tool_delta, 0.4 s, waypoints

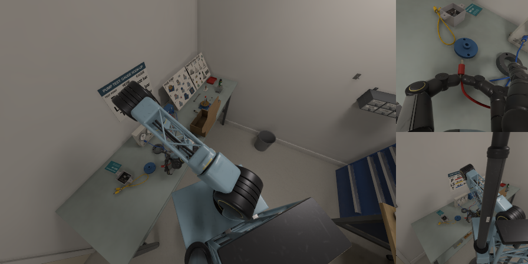R -240 930 387, -74 67 -1, -12 -11 99, 1, tips 0 -15 158, 30 106 170, 0 9 161, -30 112 167. Base. Camera 987, 0 80 60, 100 0 0

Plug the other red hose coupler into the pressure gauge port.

R538584488498499508499t500508496i500490505m500487493r500487508 B500500500
